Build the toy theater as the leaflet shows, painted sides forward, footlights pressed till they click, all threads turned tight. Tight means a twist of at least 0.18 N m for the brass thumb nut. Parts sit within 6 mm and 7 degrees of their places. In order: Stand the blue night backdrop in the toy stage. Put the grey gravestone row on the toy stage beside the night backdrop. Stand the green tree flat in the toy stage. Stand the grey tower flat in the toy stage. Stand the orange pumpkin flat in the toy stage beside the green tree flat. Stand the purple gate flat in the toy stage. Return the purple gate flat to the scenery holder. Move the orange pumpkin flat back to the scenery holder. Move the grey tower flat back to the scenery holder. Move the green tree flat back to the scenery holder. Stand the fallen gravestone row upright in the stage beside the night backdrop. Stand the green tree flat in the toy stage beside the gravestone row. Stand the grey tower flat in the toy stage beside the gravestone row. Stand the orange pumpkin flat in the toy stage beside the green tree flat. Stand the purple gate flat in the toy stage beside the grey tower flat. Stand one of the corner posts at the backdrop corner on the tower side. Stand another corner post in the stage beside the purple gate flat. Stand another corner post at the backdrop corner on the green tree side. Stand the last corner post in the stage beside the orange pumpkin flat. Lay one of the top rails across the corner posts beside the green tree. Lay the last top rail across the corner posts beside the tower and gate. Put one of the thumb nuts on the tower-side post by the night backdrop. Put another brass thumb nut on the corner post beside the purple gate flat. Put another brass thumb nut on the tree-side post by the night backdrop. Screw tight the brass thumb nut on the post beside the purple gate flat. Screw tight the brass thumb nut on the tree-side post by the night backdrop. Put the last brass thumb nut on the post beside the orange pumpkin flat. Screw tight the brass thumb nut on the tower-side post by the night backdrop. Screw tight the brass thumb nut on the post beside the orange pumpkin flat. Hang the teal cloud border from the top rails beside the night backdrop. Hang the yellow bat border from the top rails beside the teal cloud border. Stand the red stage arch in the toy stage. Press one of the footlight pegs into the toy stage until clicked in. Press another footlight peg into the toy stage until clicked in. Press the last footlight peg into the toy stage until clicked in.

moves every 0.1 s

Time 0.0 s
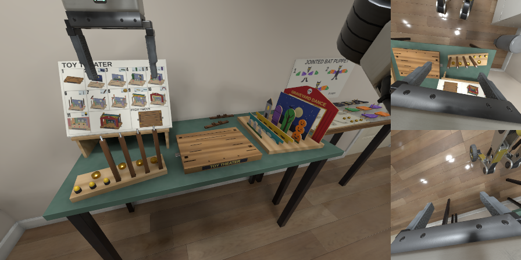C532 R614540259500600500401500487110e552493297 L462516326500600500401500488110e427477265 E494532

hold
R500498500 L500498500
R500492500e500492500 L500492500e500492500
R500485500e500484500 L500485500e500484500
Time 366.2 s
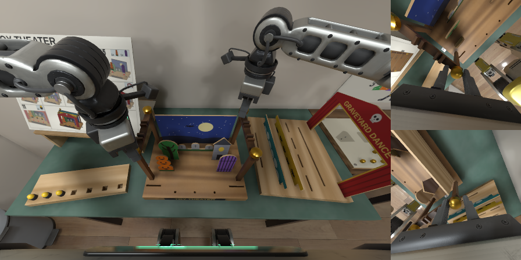C552 R536579330500600500530500595034e598530294 L461579294500600500555500416034e389521283 E500552

R500500500499444500500 L500500500500443500500
R500500500499443500500 L500500499500443500500e500496500
R500500500500443501500 L500500499500444500500
R500500500500444501500 L500500500500444500500
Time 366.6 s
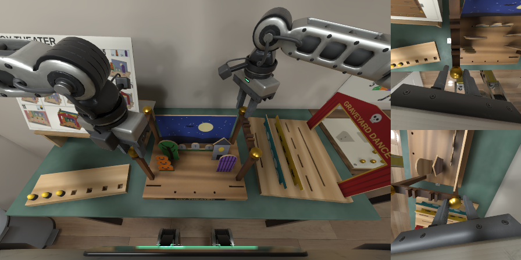C552 R536579330500600500449500586034e598530294 L461579293500600500599500485034e389520283 E500552

R500500500500444500500 L500500500500444500500
R500500500500443500500 L500500500500443500500e500496500
R500500500500443500500 L500500500500443500500
R500500500500444500500 L500500500500444500500
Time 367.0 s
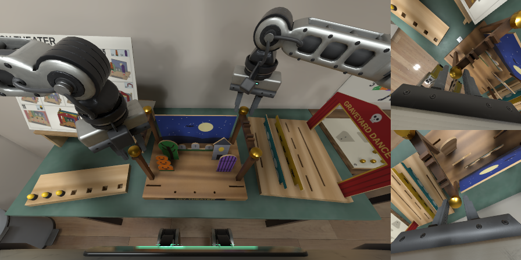C552 R536579330500600500402500520034e598530294 L461579293500600500577500564034e390519283 E500552

R500500500500446500500e500497500 L500500500500445500500
R500500500500454500500 L500500500500454499500
R500500500500467500483 L500500500500468499483
R500500500500493500500 L500500500499494500500
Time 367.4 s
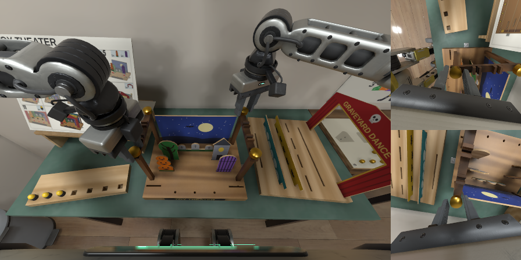C552 R536580330500600500411500455026e598530294 L461580293500600501521499598026e389520283 E500552

R500500500500520500500 L500500500500519500500
R500500500500540500500 L500500500500539500500e502499500
R500500500500551500500 L500500500500551500500
R500500500500556500500e500498500 L500500500500556500500
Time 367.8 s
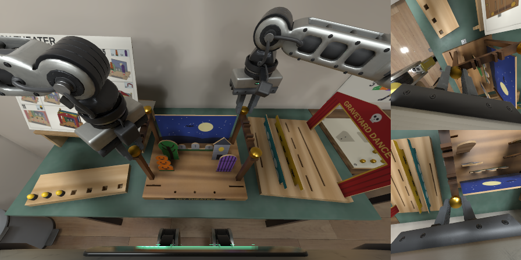C552 R536579330500600500400500503026e598530294 L461579293500600500565500576026e389519283 E500552

R500500500500557500500 L500500500500557500500
R500500500500556500500 L500500500500557501500
R500500500500556500500 L500500500500556501500
R500500500500557500500 L500500500500556500500e501500500
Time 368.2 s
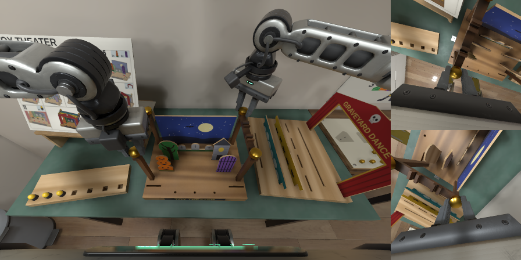C552 R536580330500600500435500576026e598531294 L461580293500600500600500503026e389521284 E500552

R499500500500557500500e499498501 L499500500500557500500
R499500500500556500500 L499500500501557500500
R500500500500556500500 L499500500501556500500
R500500500500557500500 L500500500501556501500
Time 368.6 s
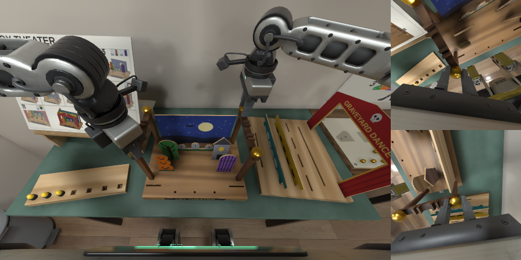C552 R536579330500600500513500599026e598530294 L461579293501600500569499427026e389521283 E500552

R500500500500557500500 L500500500501557501500e500500501
R500500500500557500500 L500500501500557501500
R500500500500557500500 L500500501500557500500
R500500500500556500500 L500500501501557500500e500501500
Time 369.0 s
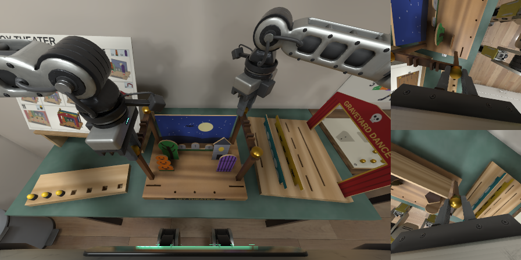C552 R536579330500600500583500556026e598530294 L461579293500600499492499400026e389522284 E500552

R500500500500556500500 L500500500501556500500
R500500501500557500500 L500501500501556500500
R500500501500557500500 L500501501501557500500e500501500
R500500501500557500500 L500501501500557500500
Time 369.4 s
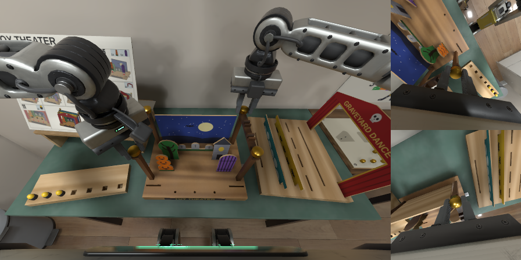C552 R536579330500600500597500476026e598531294 L461579293500600500420500440026e389522284 E500552

R500500500500557500500 L500501501500556500500
R500500500500556500500 L500501500501556500500e498500499
R500500500500556500500e500499500 L500500500501557500500
R500500500500557499500 L500500500500557500500
